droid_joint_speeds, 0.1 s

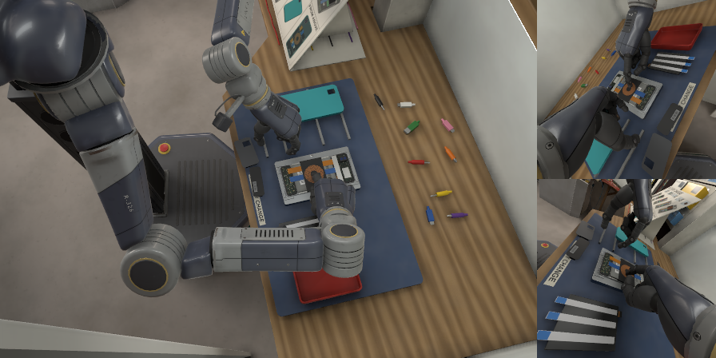R joints 69 48 -74 72 89 -89 -90, 434 -288 28, 0 11 -99, 8 99 11, 0, tips 33 78 95, 29 110 121, 5 40 64, -10 38 58, -22 37 54. L joints -6 53 -87 94 22 -81 78, 348 -158 60, -10 -7 -99, -93 37 7, 33, tips 15 -12 125, 16 -76 125, 6 -44 74, -10 -40 66, -21 -39 59. Torso joints 648. Base. Camera 342 -577 920, -2 37 -93, 100 -5 -4

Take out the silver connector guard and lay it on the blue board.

[0.00, 0.00, 0.00, 0.00, 0.00, 0.00, 0.00, 1.00, 0.000, 0.000, 0.000, 0.000, 0.000, 0.000, 0.000, 0.000, 0.000, 0.000, 0.000, 0.000, 0.000, 0.000, 0.000, 0.22, 0.14, 0.04, -0.29, 0.53, 0.74, -0.98, 0.65, -0.010, -0.011, -0.001, -0.007, -0.032, 0.007, 0.000, 0.000, 0.000, 0.000, 0.000, 0.000, 0.000, 0.000, 0.000, 0.000, 0.000, 0.000, 0.00]
